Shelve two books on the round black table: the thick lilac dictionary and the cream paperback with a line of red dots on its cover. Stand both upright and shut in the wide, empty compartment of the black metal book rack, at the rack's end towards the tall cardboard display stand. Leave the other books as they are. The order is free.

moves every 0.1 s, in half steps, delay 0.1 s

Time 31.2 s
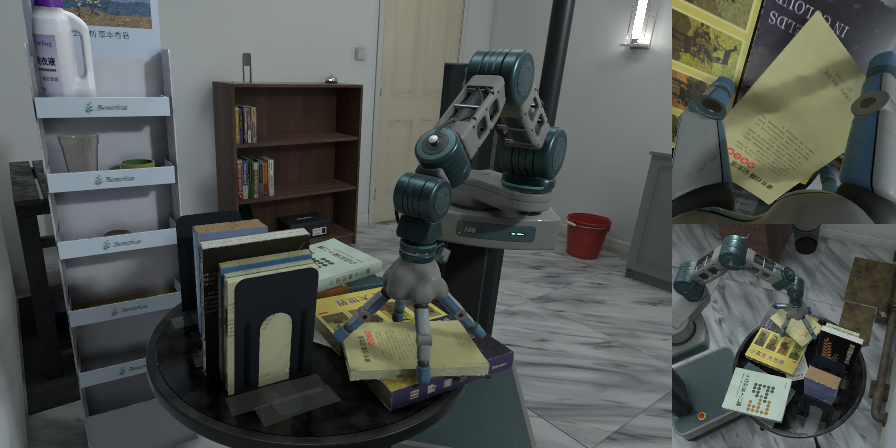C518 R533617434500600500509500400160t500407657i624500638m500592657r376500639e571506476

hold
Rt500507500m500494500
Rt500513500m500488500
Rt500512500m500488500
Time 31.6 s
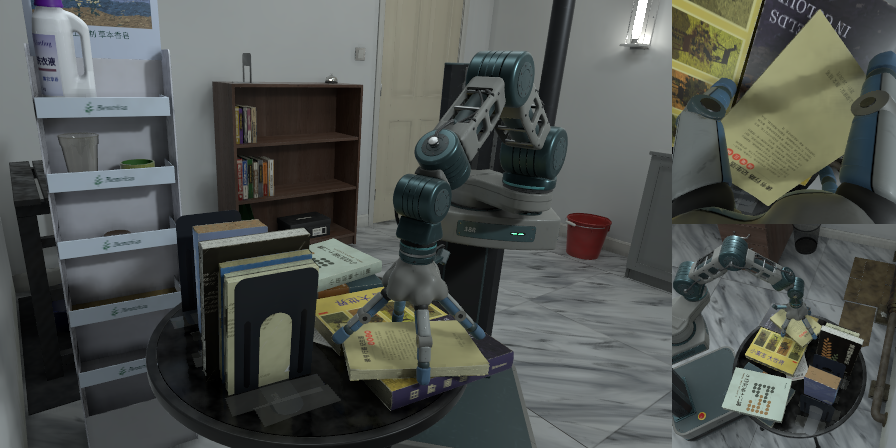C518 R533617434500600500510500401158t500412657i624500638m500589658r376500639e571506476

Rt500502500m500495500
Rt500502501i499500501m500495502r501500501
Rt500506502i495500504m500490503r504500504
R500500500t500507502i493500506r507500506
Rt500508501i493500506m500489502r507500506
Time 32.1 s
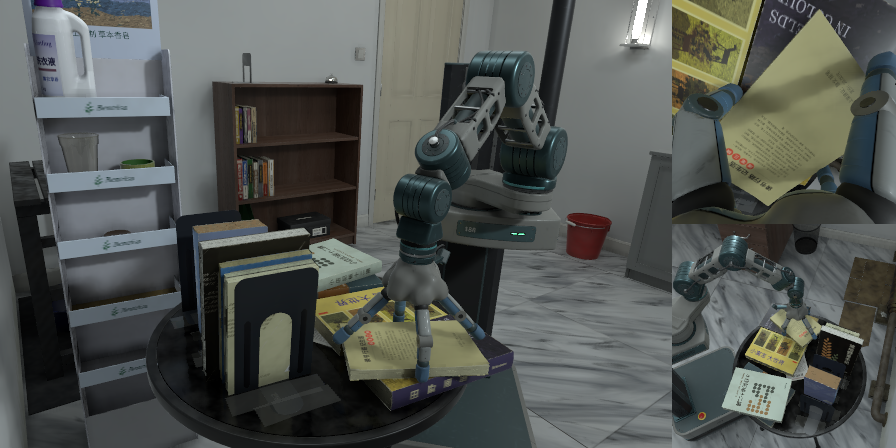C518 R533617434500600500510500401145t500418658i622500640m500583658r378500640e571506476

Ri493500505r507500506
Ri493500505r507500505
Ri493500505r508500506
hold
R510502495
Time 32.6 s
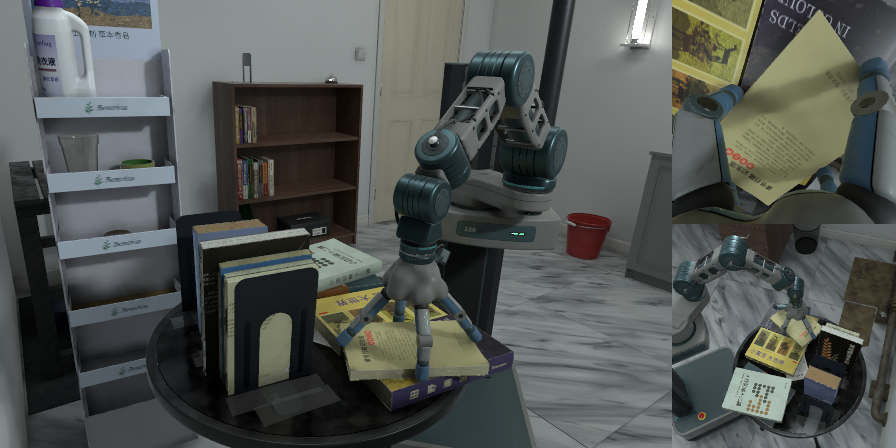C518 R533616434500600500510500401144t500419658i618500643m500582658r383500644e571506476

R525502486
R541502477
R544502475
R535502482500512500500
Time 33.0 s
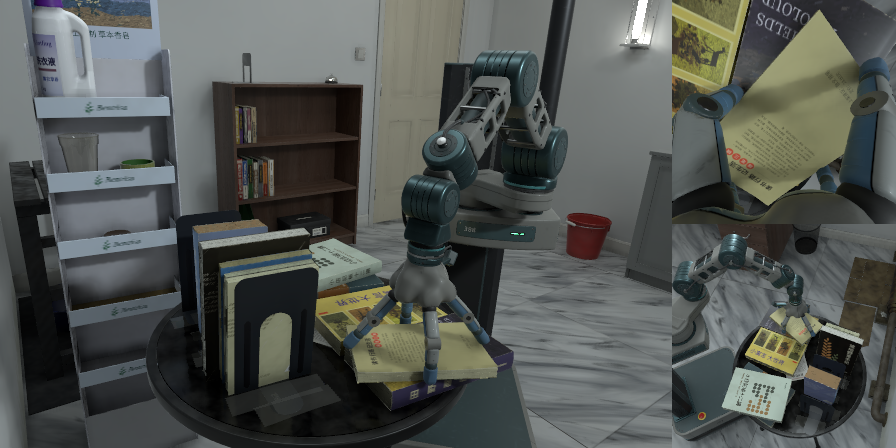C518 R537616432500600500510500400144t500419658i618500643m500582658r383500644e573506475

R517502491500530500500
R506502498500554500500
R498502500500578500500
R498502502500594500500
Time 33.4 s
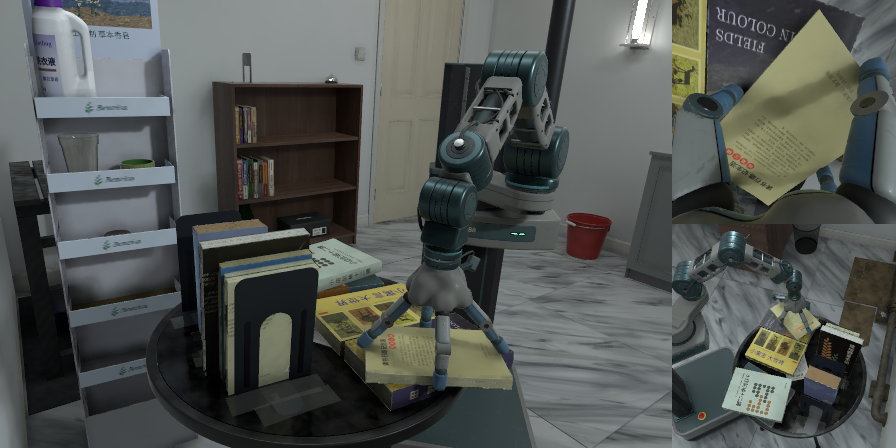C518 R542616429500600500490500401144t500419658i618500643m500582658r383500644e576506474

R498500502500600500500
R498500502500600500500e504506504
R498502500500598498500
R500500500500596498500
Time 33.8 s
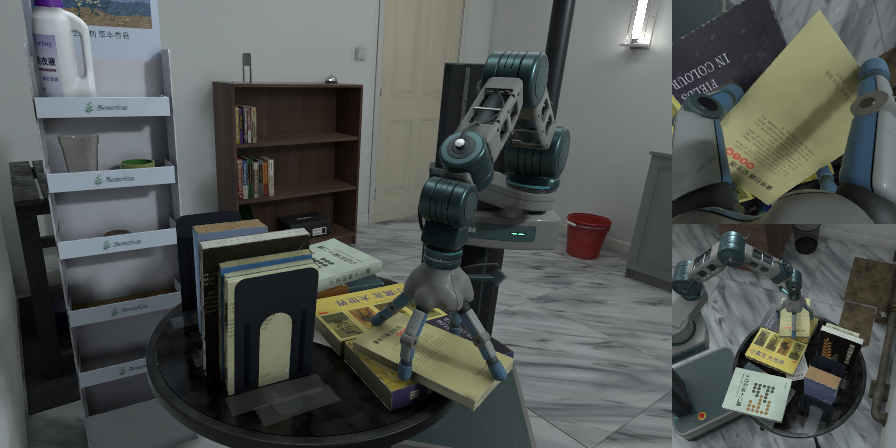C518 R541616429499600500428500431144t500419658i618500643m500582658r383500644e577507474

R498502500500598500500
R498502500500598500500
R500502500500598500500
R500502498500598500500e506508504
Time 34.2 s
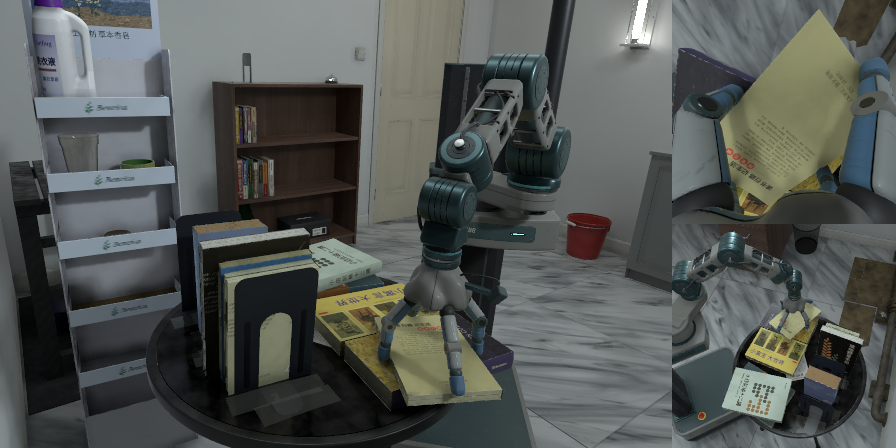C518 R542616429500600500400500495144t500419658i618500643m500582658r383500644e577507474

R500502500500598500500
R500502500500598500500
R498502500500598500500
R498502500500596500500
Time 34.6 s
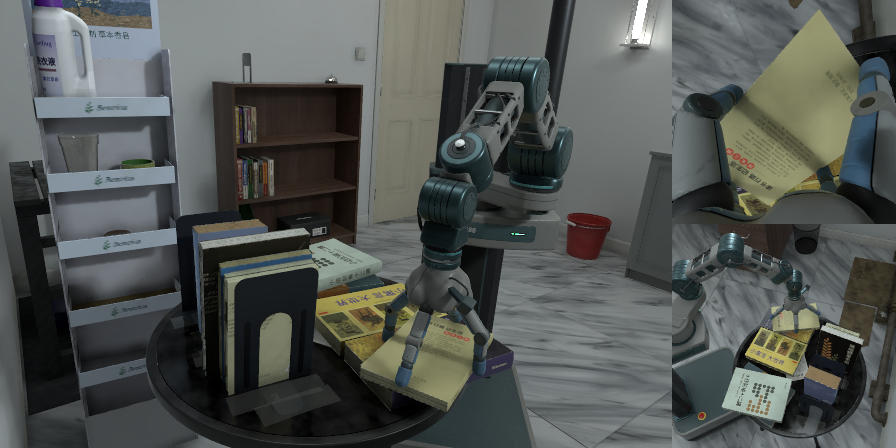C518 R542616429500600500422500562144t500419658i618500643m500582658r383500644e578509474

R500502500500596500500
R500502500500598500500
R500502500500598500500e506506506
R500502500500586500500
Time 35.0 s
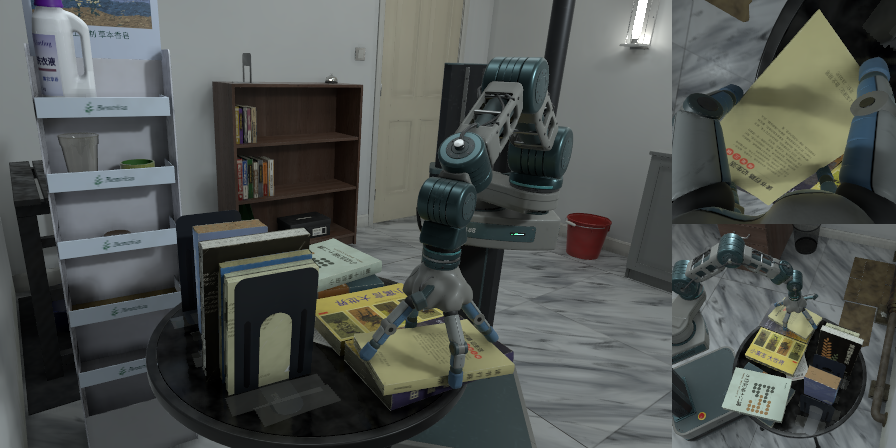C518 R541616429500600500481500598144t500419658i618500643m500582658r383500644e578509474

R500502500500568500500
R500502500500544500500
R500500502500520500500
R500500502
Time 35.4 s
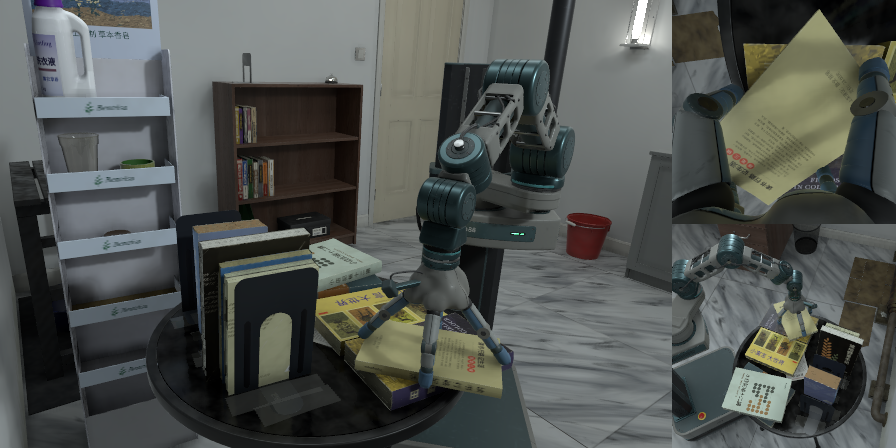C518 R541617429500600500531500595144t500419658i618500644m500582658r383500644e578510475

hold
hold
Rt500503501i497500503m500495501r504500503
Rt500499500i501500500m500499500r501500500
Rt500498500m500502500r501500500
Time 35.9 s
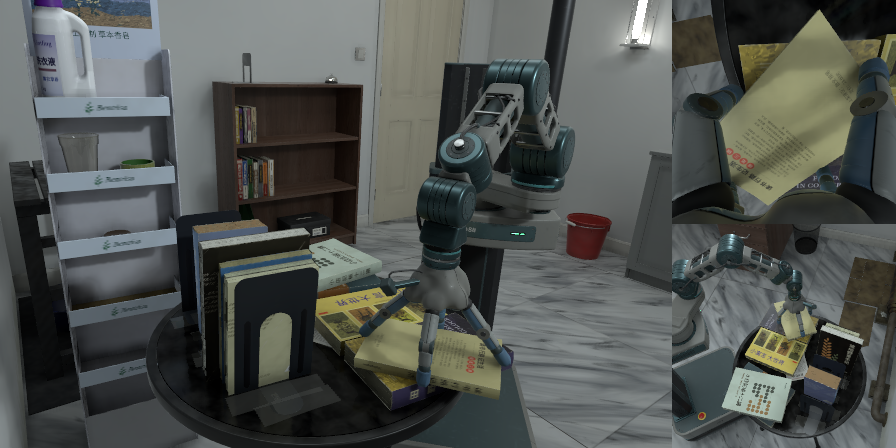C518 R542616429500600500533500594144t500419658i618500644m500582658r383500644e578509475

Rt500496500i498500501m500504500r501500501
Rt500492500i498500501m500507500r497500498
Ri502500498m500505500r496500497
Rt500497500i505500495m500502500r495500496
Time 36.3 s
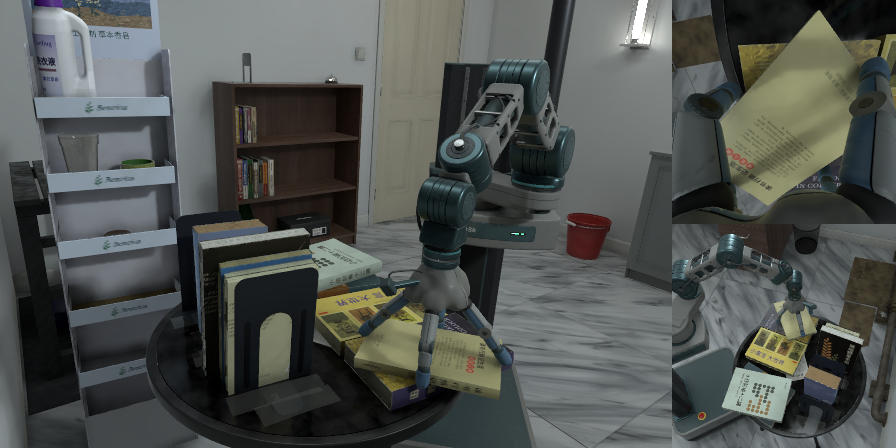C518 R541616429500600500533500594155t500414658i618500643m500587658r382500643e578509475

Ri506500494
R502484498500498500500i504500497
R504458498502494502500i501500499r498500498
R510446497504490504500t500512500i501500500m500489500
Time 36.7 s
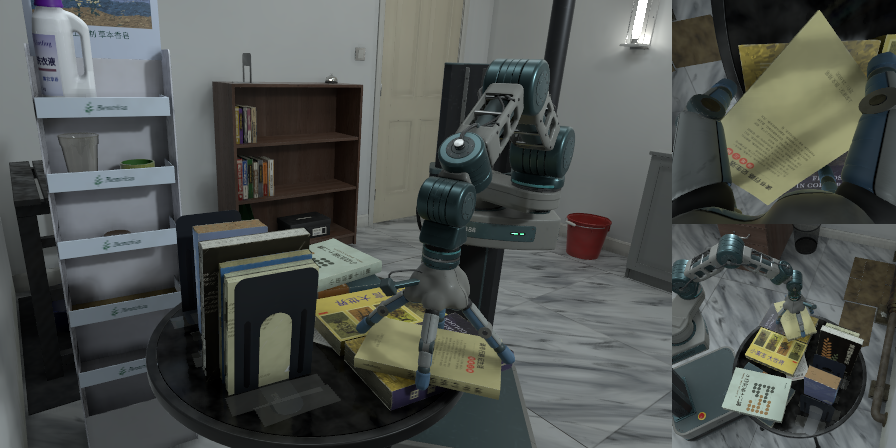C518 R541616429500600500533500594160t500410658i624500638m500589658r377500639e579509475

R516454495509482507500
R520472493511476509500t500511500m500489500
R523488490513472509500t500511499m500490499
R525496490515468511500t500511500m500490500
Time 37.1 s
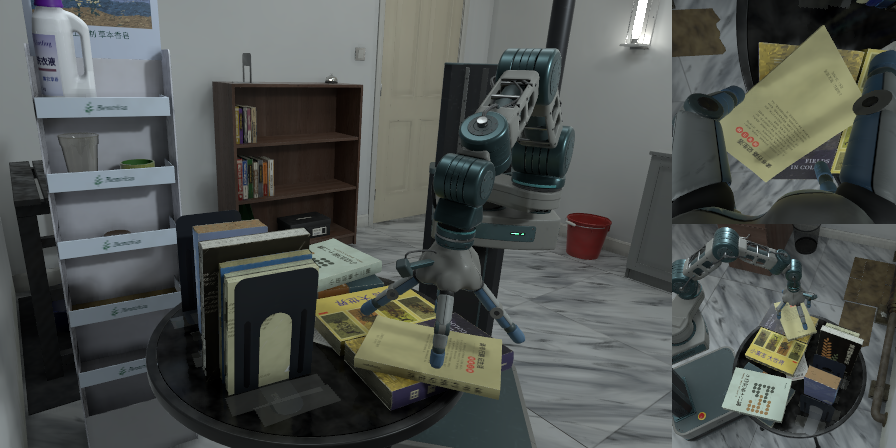C518 R544606428495600505521496598137t500423658i625500638m500579658r376500638e584505475

R527498490515466513500t500512500m500489500
R527496490515466513500t500512500m500489500
R528496492515468511500t500512500m500489500
R528496492513468511500t500512500m500489500
